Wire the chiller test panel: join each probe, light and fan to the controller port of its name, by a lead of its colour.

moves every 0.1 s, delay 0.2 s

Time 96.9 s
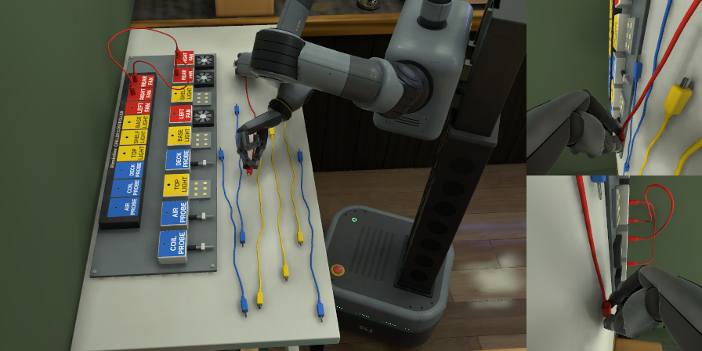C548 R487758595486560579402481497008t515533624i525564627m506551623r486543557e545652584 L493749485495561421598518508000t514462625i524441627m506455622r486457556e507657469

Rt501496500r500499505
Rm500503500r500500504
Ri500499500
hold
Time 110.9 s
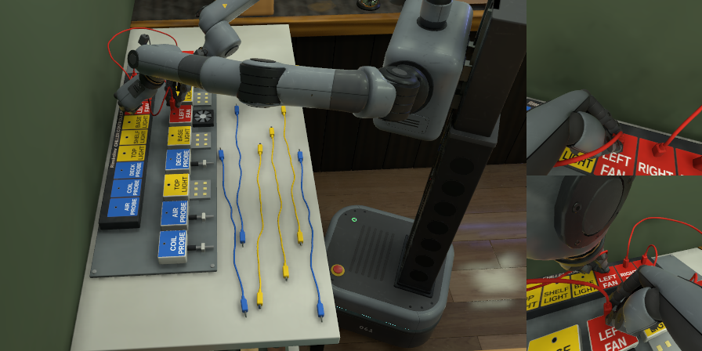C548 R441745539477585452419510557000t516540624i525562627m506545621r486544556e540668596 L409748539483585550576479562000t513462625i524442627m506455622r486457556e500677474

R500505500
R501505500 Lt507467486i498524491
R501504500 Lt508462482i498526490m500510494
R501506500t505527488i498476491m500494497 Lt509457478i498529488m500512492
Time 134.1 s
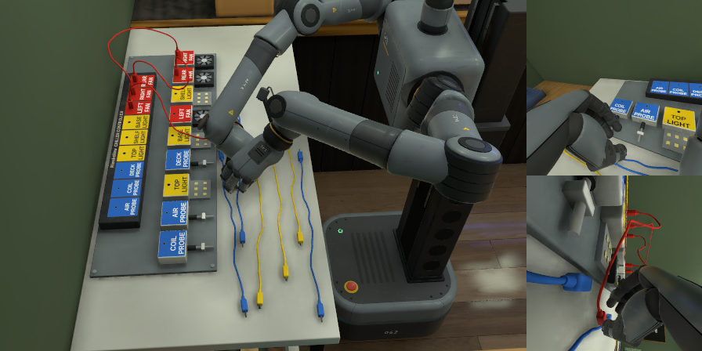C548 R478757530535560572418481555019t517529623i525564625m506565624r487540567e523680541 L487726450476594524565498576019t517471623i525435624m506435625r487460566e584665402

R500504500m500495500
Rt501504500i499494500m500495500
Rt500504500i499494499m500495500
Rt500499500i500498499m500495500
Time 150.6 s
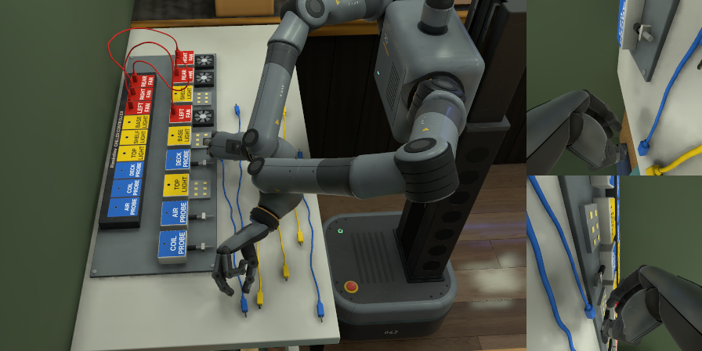C548 R475751503483560578402481494019t517529624i525564625m506564625r487541567e525676539 L489750396509560421595519525019t517471623i525435624m506435625r487460566e568668405

R501501503500488500500 L502503498500499500500
R501502503500484500500 L502503498
R501503503500483500500 L502504498500499500500
R501503503500483500500 L502505498500499500500
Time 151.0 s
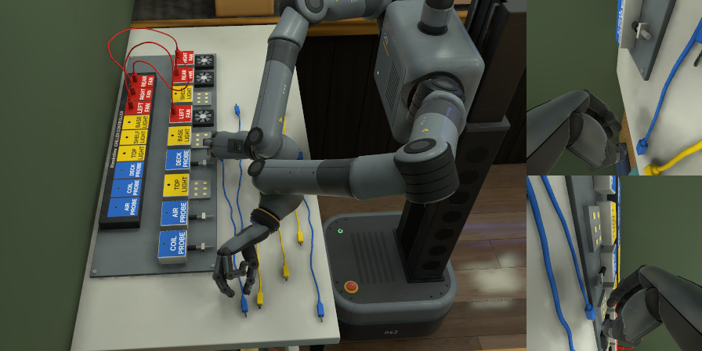C548 R474752503473560575404481481019t517529624i525564625m506564625r487541567e524671542 L490751395509560421595519525019t517471623i525435624m506435625r487460566e568668405

R502504503500483500500 L503507498500498500500
R502505503499483500500 L503508498
R501506503499486500500 L502509498
R500506503500490500500 L502510499
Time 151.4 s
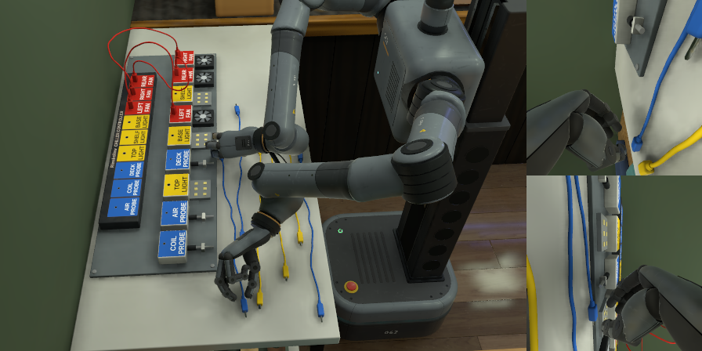C548 R474753504455560566412481457019t517529624i525564625m506564625r487541567e524664547 L491754394511560421594519527019t517471623i525435624m506435625r487460566e567669405

R501506502500494500500 L501510499
R500506501500497500500 L500509499500499500500
R501505500 L500507500
R503504500 L500504501
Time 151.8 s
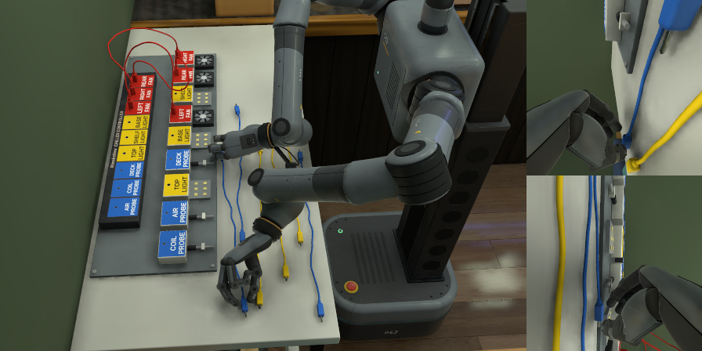C548 R474756505446560559419481445019t517529624i525564625m506564625r487541567e523663549 L492758394511560421594519527019t517471623i525435624m506435625r487460566e564670406

R505502501500501500500 L500502501
R507502501500502500500
R507502500500505499500 L500501500t501501501
R506502499500508499500
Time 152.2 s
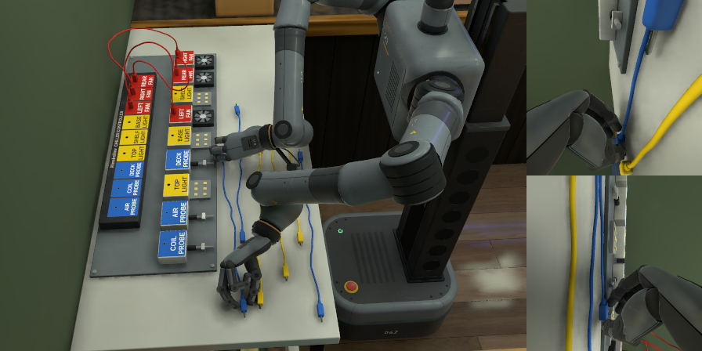C548 R475757505446560559418480446019t517529624i525566625m506564625r487541567e523664548 L492759394512560421594519528018t516470623i525435625m506435625r487460566e563671406

R505501498500511500500
R505501497500514500500
R504501496501517500500
R501501496501518500500 Lt501502500
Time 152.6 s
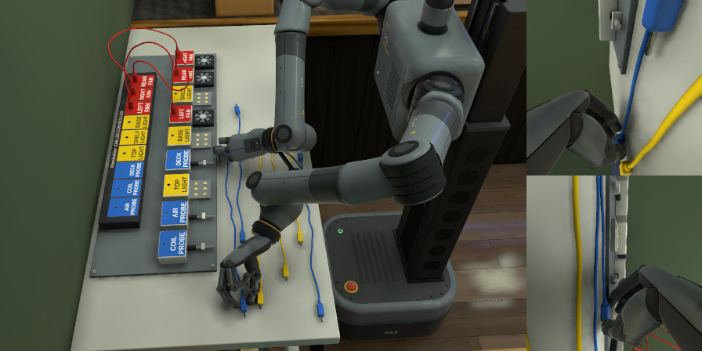C548 R478758505455560566412481457019t517529624i525565625m506564625r487541567e524668545 L492759394512560421594519528018t516470624i525435625m506435625r487460566e563671406

R499502496500518500500
R497502496500517500500t499501500i500498500m500498500e499525492 Lt501499500i500501500m500502500
R497503497500513500500t499505500i499495500m500495500e498523496 Lt501496500i500504500m500505500
R497503498500509500500i499495500m500495500 Lm500506500
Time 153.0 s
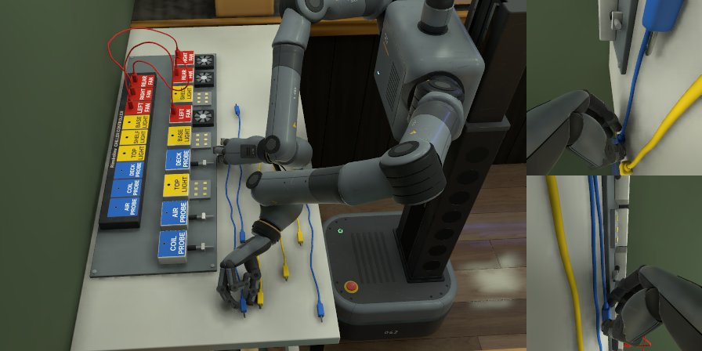C548 R479759503474560575404481482019t517529624i525564625m506564625r487541567e524677540 L491759394512560421594519528018t516470623i525436624m506435625r487460566e563671406

R498502499500505500500t500505500i499494500m500495500e499511499 Lt501495500i500505500m500506500
Rt500505500i499494500m500495500 Lt500496500i499506500m500506500
Rt501500500i500498499m500495500 Lt500496500i499507500m500506500
R500502500m500494500 Lt500498500m500506499
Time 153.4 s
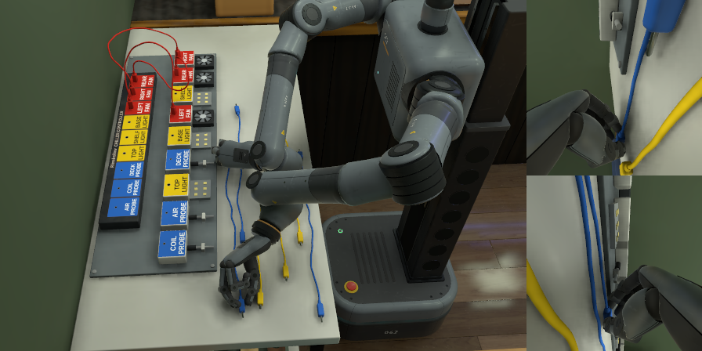C548 R479759503483560578402481494009t516534624i525560626m506558625r487541567e524682539 L491759394511560421594519528009t517466624i525438625m506442625r487460566e563670406

Rt501504499i499494498m500499499 Lt500497499i500504498m500501499
Rt500509498i499492499m500499499r500500499 Lt501492497i500506497m500500498r500500498
Rt501512497i499490498m500498498r500500497 Lt501489496i499507497m500502498r500500497
Rt502512497i499490497m500497498 Lt501491497
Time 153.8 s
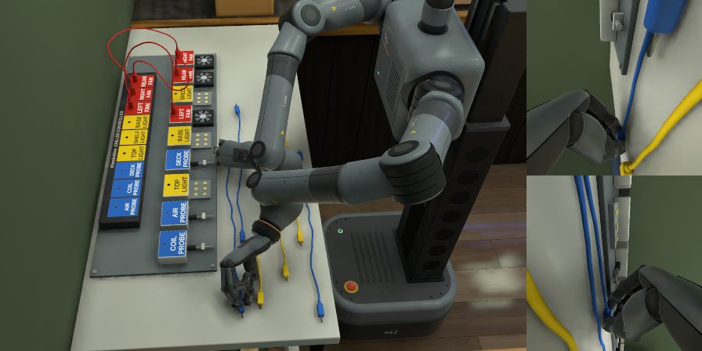C548 R479759503483560578402480494006t517534624i525560625m506554624r487541567e524682539 L491759394511560421594519528005t517465624i525439626m506447624r487460566e563671406

R500500500i499489497r500500497 L501500500i499509497m500503499r500500497
R500498500r500500497 L501497500r500500497
R500493500r500500497 L500492500t502494498m500500501
R500487500t503507498i499490497m500501501r500500497 L500487500t502495499i499507498m500498501r500500497
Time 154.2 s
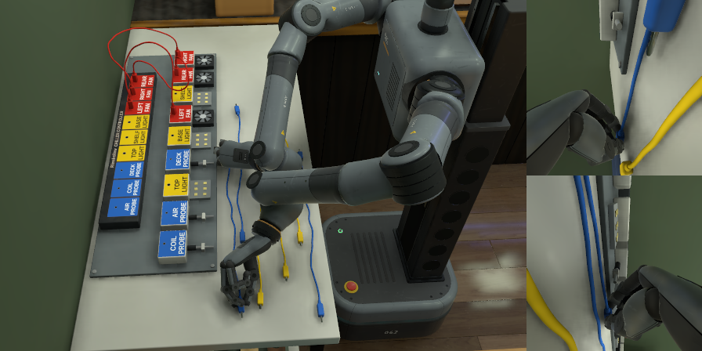C548 R479759503483560578402481494002t516537624i525559626m506551622r487541563e524682539 L492759394512560421594519528002t516463623i525439625m506449623r487460563e564670406

R500482501t503504499i499492497m500502501r500500497 L500483500
R500481501r500501498 L500480500r500499497
R500486500 L500485500t502496499i500506499
Rt502507498r500501501 Li500505499r500498499
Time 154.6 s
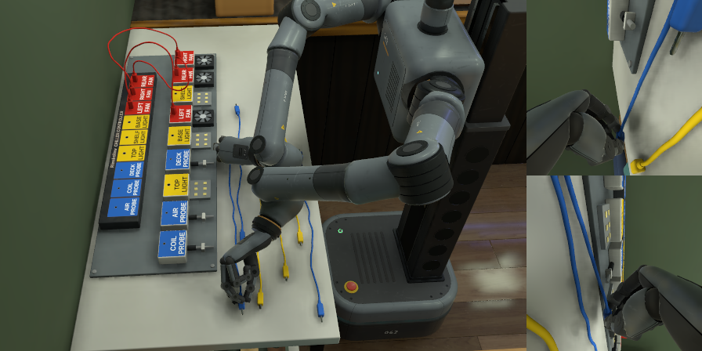C548 R479753503483560578402481493004t516535624i524558626m506552623r487541559e524677540 L492753394512560421594519528003t516464623i525440625m506447623r487460559e568668405

R500499500 Lr500499501
Lt501496499
Lr500500502
hold
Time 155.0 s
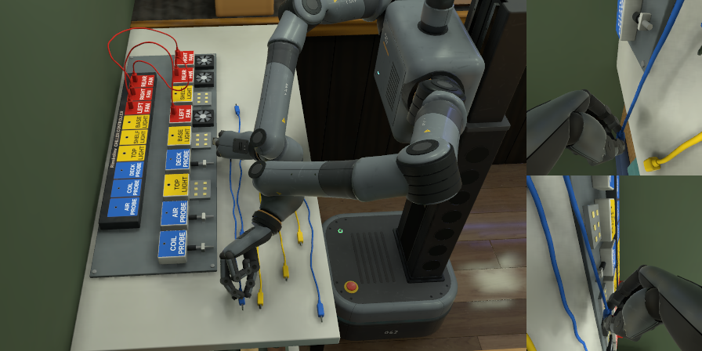C548 R479751503483560578402481493005t516534624i524558626m506553623r487542560e524676541 L492751394512560421594519528004t517464623i525440626m506447623r487458558e569668404

hold
R496493502496502501500t502509498m500499500 L497492506504501500500t501494498i499506498m500501500r500501501
R491485504492504502500t503515495i499490496m500497498 L492484512508502500500t502488496i499509497m500504498
R488478507488505504500t504522492i499486495m500493497r500500499 L489477520512502500500t503481492i499513495m500507496r500500499
R487476510486506505500t504522492i499485494r500500498 L488474525515502500500t503481493r500499498
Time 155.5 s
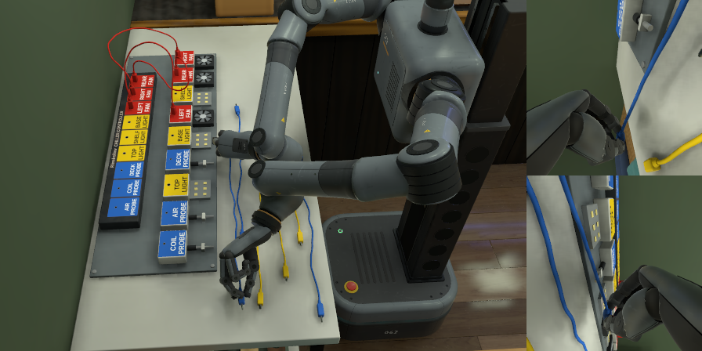C548 R477749503484563576402480496004t516535624i524558626m506552623r487542560e523674543 L490749395511563423594518528003t517464623i525440625m506448623r487459560e571667404

R487475511485508505500i499484494r500501498 L486472528516502500500t504478491i499516494m500504498r500499497
R488476511485508505500t506524490i498481492m500496498r500501498 L486473529516502500500t505476489i498519492m500506497
R489476512484507505500t507528488i498478491m500495497 L486474531516503501500t506474488i498520492
R489477513485507505500t507529486m500494496 L486474531516502501500t506473487i498521491m500507496
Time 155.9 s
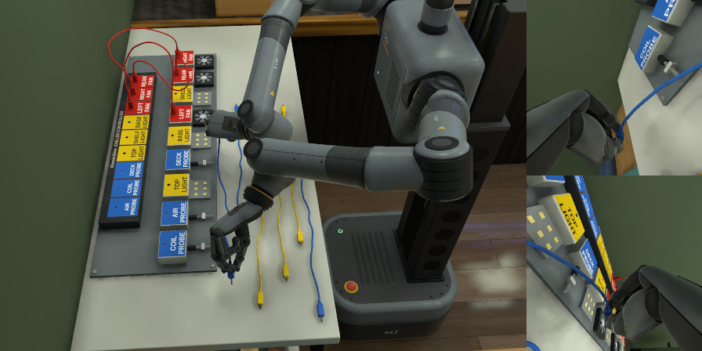C548 R473740506486575565404474508000t515537623i525559626m506548621r487542558e521668550 L486740405510576436595512529000t516461622i525439626m506452621r487458558e574665404

R491478514485508505500t507530486i498477490m500494496 L486475533516502500500r500499499
R492480514485508505500t507529487i498476490 L486476535516503500500t506474488e493491506
R492481514485507505500 L486478536516503500500i498522491
R493482514485507505500 L486478537516502500500
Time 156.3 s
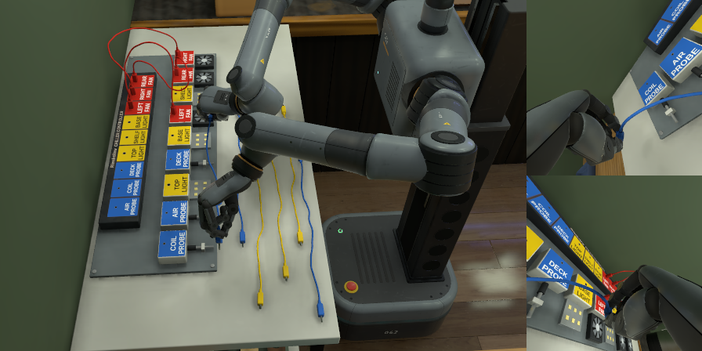C548 R468731511486587548408471525000t515539623i525560626m506547620r486543557e519662562 L479730419507590456596506528000t516460622i525439625m506453620r486457557e574663405

R493483515485508505500 L486480538516502500500t505480492i498518493m500504499r500500499
R493484515485508505500 L485481540516502500500t505484494i499516494m500502499
R492486515485507505500 L485483541516502500500t505482493i499518494m500503499
R491488515485507505500 L484484541516502501500t506477490i498520492m500505497
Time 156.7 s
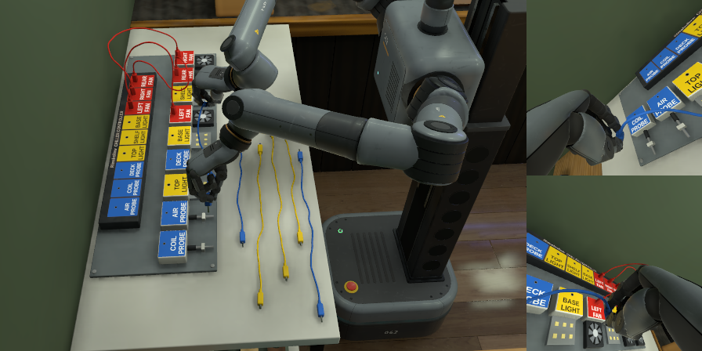C548 R464723517482595526415472544000t515539623i525560626m506547620r486543557e520657577 L472720438506598481597499525000t516461622i525439626m506454621r486457556e568659409

R490490516485507505500 L483486542516502501500t505477491i498519493e483496510
R488491515485507505500 L482488543516503500500t505481492i499517493m500503498e481496511
R485493515486507505500t508528487i498475489 L481491543516503500500t506477490i498520492m500504497r500500501
R483495514486507504500 L480494541515502500500t506473487i498522490m500506496
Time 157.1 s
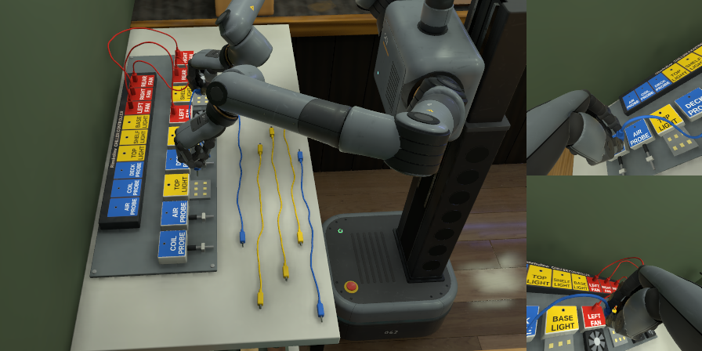C548 R460718523477597506422478558000t515539623i525560626m506547620r486543557e521656589 L464713457504600504598495521000t516461623i525439626m506454621r486457556e560658413

R483497511488506504500 L482497535512501501500t507469484i498524489m500508495
R486499508492504503500t508522491i498478491m500497498r500500499 L486498527509501501500t508466482i498526488m500510494
R493499504496502502500t507517494i498480492m500499500 L493499515506501500500t509463479i498528487m500511493
R498499501 Lt507469484i498525489m500508495r500500499
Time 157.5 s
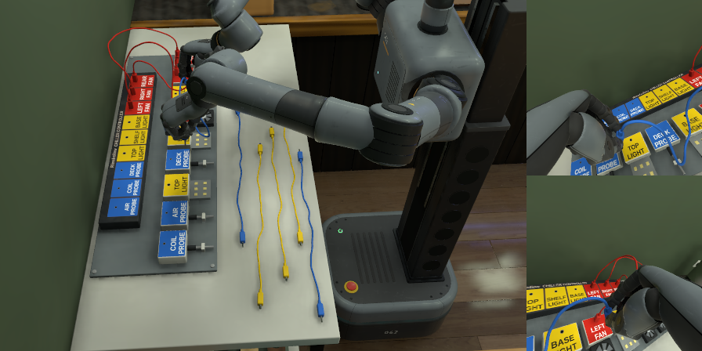C548 R453716528471595491429485569000t515539623i525560626m506547620r486543557e522658595 L456711474505597523598491517000t516460622i525439626m506454620r486457556e551659418

Lt506475489i498522491m500504497r500499498
R501500500500500500500 L500500499500500501500t505483493i498518493m500501499
Lt505485495i499517494
Lt505484494m500501499r500500501
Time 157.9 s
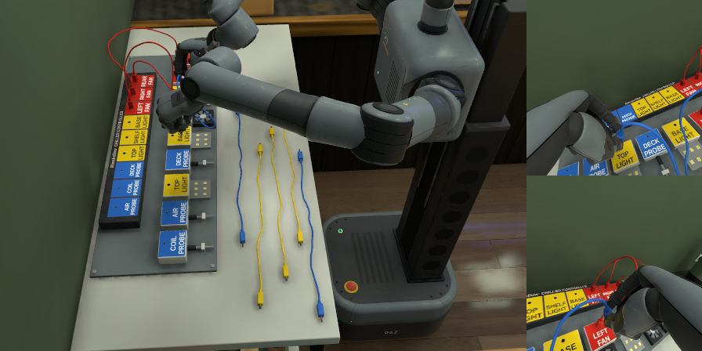C548 R451716528470595489430486570000t516537624i525559626m506547621r486543556e522658596 L455711477505596527598491516000t516460623i525439626m506455620r486456555e550660418

R500500500
B500500508
B500500523
R500500499 L501499499 B500500541
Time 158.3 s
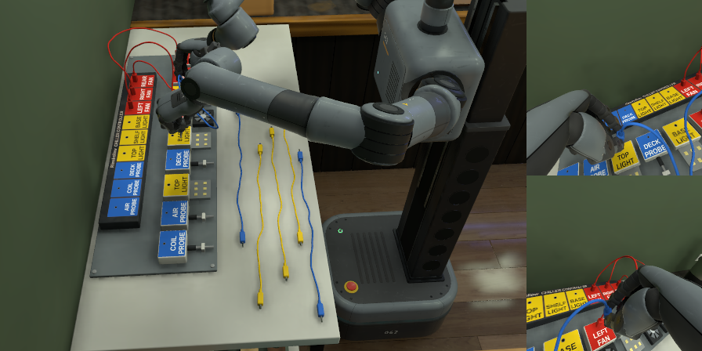C548 R451716528470595489430486570000t516537624i525559626m506547621r486543556e521658596 L455711477504596527598491516000t517461623i525439626m506454620r486456556e551660418

R501500497 L501500497 B500500556
R501499496 L502500496 B500500565
R501499497 B500500570
L501499500500499500500 B500500571
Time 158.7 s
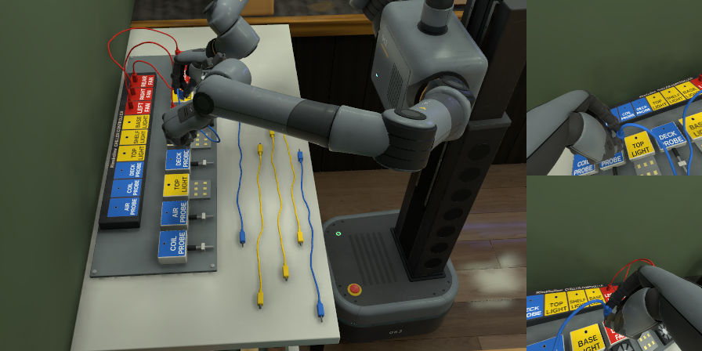C548 R452716508471595485421486560000t516537624i525559626m506547621r486543556e512658581 L462711457501596527595491529000t517461623i525439626m506454620r486456556e568660410

B500500568
L500500501500500500500 B500500560
L500500501 B500500548
R500500502 B500500534
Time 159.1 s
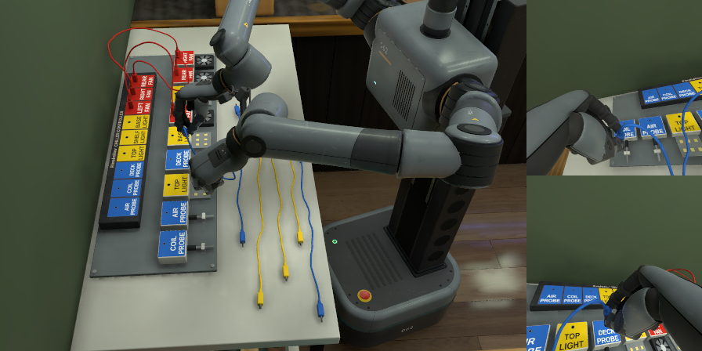C548 R460716475475595479411486543000t516537624i525559626m506547621r486543556e503658560 L479711428495596527587491548000t517461623i525439626m506454620r486456556e592660404

L499499502 B500500517
R499500503
R498500503 L498500503
hold
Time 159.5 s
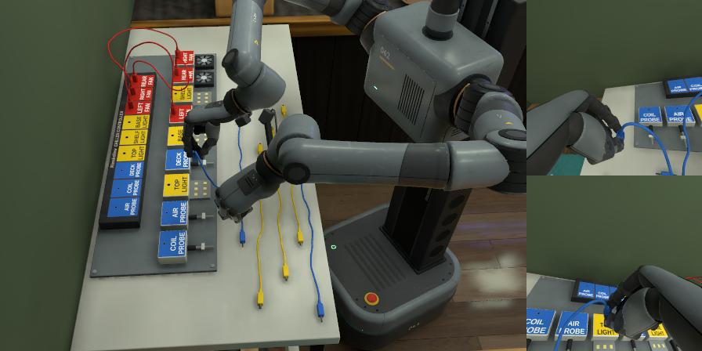C548 R465716462477595477407486535000t516537624i525559626m506547621r486543556e501658553 L489711417493596526583491556000t517461623i525439626m506454620r486456556e600660403

hold
hold
hold
hold
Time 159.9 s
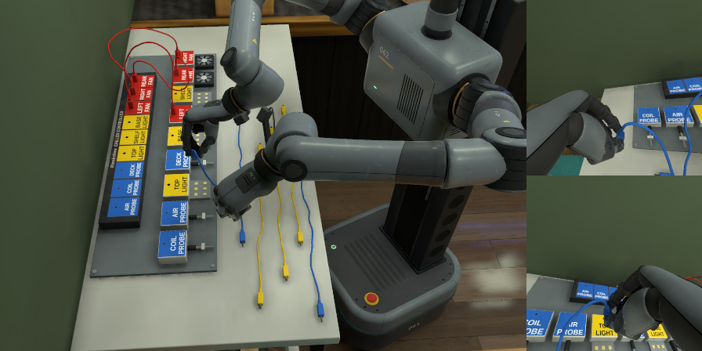C548 R464716463477595477407486535000t516537624i525559626m506547621r486543556e501658554 L488711418493596526583491555000t517461623i525439626m506454620r486456556e599660403

R499500501 L498500502
R492500500497502500500 L490501508503500501500
R483501499493503499500 L479502515506501503500
R472504498490504499500 L468505521509502504500
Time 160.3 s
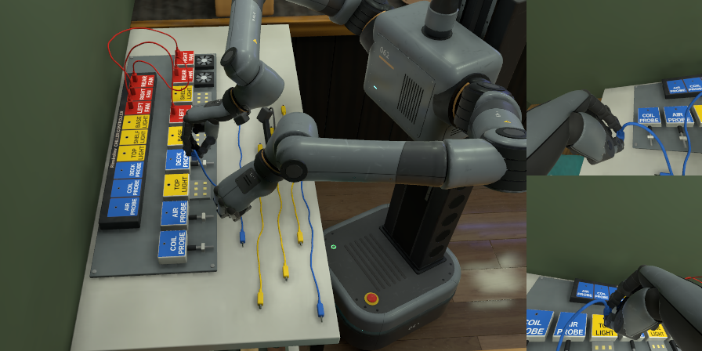C548 R464716463477595477407486535000t516537624i525559626m506547621r486543556e501658554 L487711418493596526583491555000t517461623i525439626m506454620r486456556e599660403

R464506496488505499500 L460509526511502505500t505484494i498518493r500501500
R460509494488505499500 L457513527511501505500t505482493i498519492m500503499
R458512493489505499500t507521492i498478491m500497498 L458517525510501505500t506478491i498521491m500504498
R456515492490505499500t507525490i498476490m500495497 L460521524509501505500t506473488i498523490m500506497
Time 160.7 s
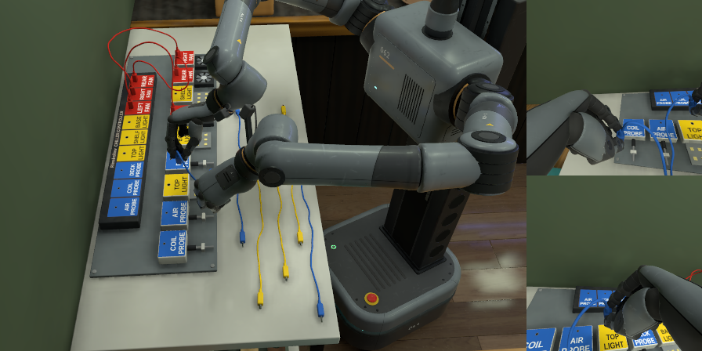C548 R451717461476590464410494543000t516537624i525559626m506547621r486543556e498664555 L473714428488591540585488552000t517461623i525439626m506454620r486457556e585666406

R454518492491504500500t508529487i498474488m500494496 L462526522508501505500t507469485i498525489m500507495
R454523493492503500500t508533484i498472487m500493496 L465530520507501504500t507466482i498527487m500509494
R456526496493503500500t509536481i498470486m500492495 L469533517506501503500t508463479i498529486m500510493
R462527497494503500500t509540478i498468484m500491494 L475532514505500503500e479525514
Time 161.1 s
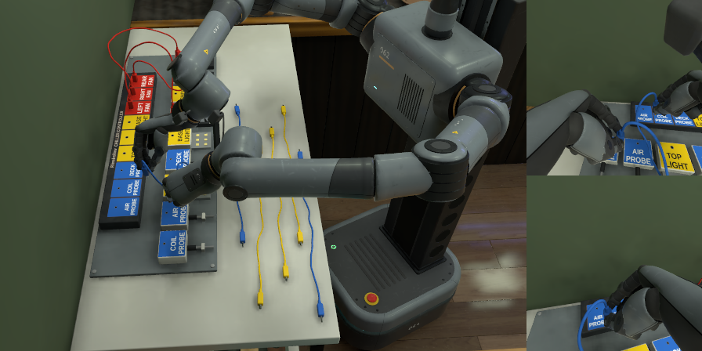C548 R432724458475585454413501549000t517537624i525559626m506545620r486543556e496673550 L455724438484584551586487549000t517461623i525439626m506455620r486457556e570677411

R470525499496502500500t509539478 L482529510503500503500t509463479i498531485m500510493e486520511
R480521500497501501500t510540478i497466483m500490494 L489524507502500502500
R488517500 L494520505t508465481i498530486m500509494
R494513500t509537481i498467484m500491495 L498514503t507472487i498527489m500506497r500499499
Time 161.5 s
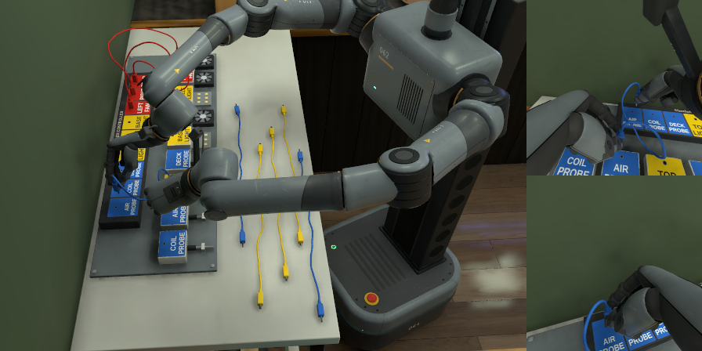C548 R416736457474582449415506552000t516539623i525559626m506544620r486543556e496682544 L445737444482580557587487547000t517460623i525439626m506456619r486457556e563687417

R497509500499500500500t508530486i498470487m500495497 L499509500500500501500t506479492i498523491m500503499
R499504500t507523491i498474489m500498499r500501499 L500505500t505485494i498520492m500501500
Rt506518494i498477491m500501500 Lt505483494
Rt506519493i498478491 Lr500500501
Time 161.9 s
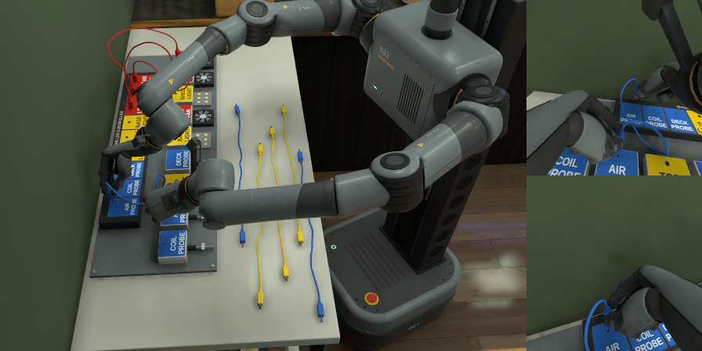C548 R414741457474581448415506552000t517538624i525559627m506543620r486543556e496685543 L444743445481580557587487547000t517461623i525439626m506456620r486456555e562690418

Rr500500501
R501500500
R502502499500500501500 L502501501
R504504499 L504502501
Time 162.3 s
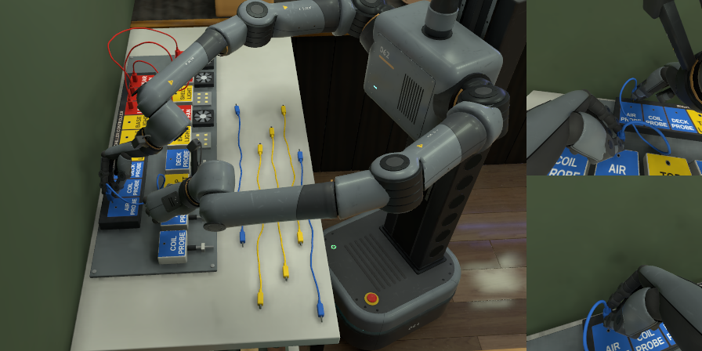C548 R414741457474581447415506552000t517536624i524558627m506544620r486544556e496685543 L444742445481580557587487547000t517463624i525440626m506456620r486456556e562690418

R504506499499500501500 L505504501
R502506500 L505505500
R501506500 L503505500
R501505500 L502505500
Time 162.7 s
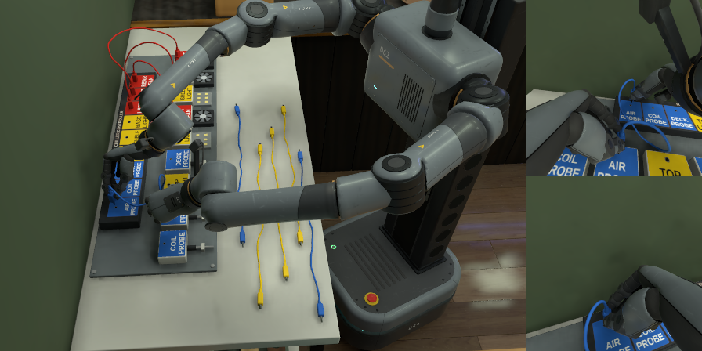C548 R415743456473580447415505552000t517536624i524558627m506544620r486544556e496686543 L446744445481580557588488547000t517463624i525440626m506456620r486456556e563690416

R500505500 L501505500
R500504500 L501504500
R500505500 L500504501
R500506500t506523491i498478490m500499499r500499500 L500505500
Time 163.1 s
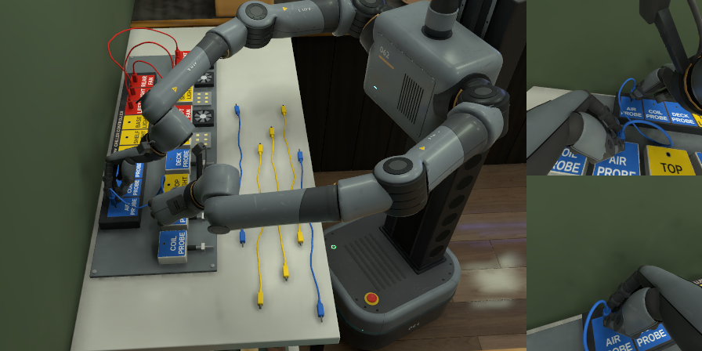C548 R415745456473580447415506552000t517536624i524558627m506544620r486544556e496687543 L447746445481580557587488547000t517463624i525440626m506456620r486456556e564691416

R500505500t506527489i498475489m500497498 L500506500
Rt507531486i498473488m500495497 L500506500
Rt507535483i498471486m500493496 L500505500t504476490i498520492m500503498r500501500
Rt508538480i498469484m500492495 Lt504472488i498522491m500504497
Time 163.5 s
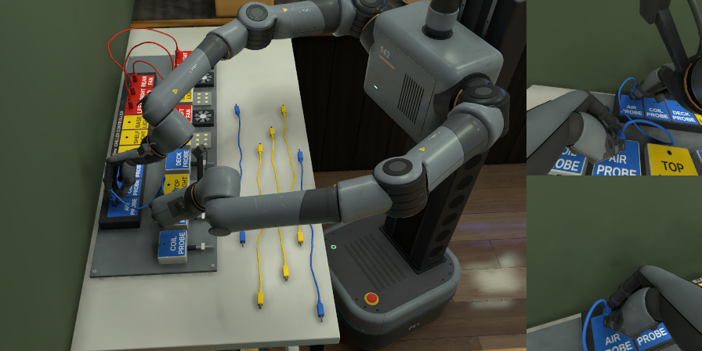C548 R415746456472580447415505552000t517537624i524558626m506544620r486543556e496687543 L447747446481580557588488547000t518463624i525440626m506456620r486456556e564692416

Rt509541477i497467482m500491493 Lt505468485i498524489m500506496
Lt506465482i498527487m500508495
Rt509544473i497464480m500490492 L499505500t508459476i498531484m500511492
R499503500t510546471i497462479m500489492 L499506501t509455470i497534481m500513490
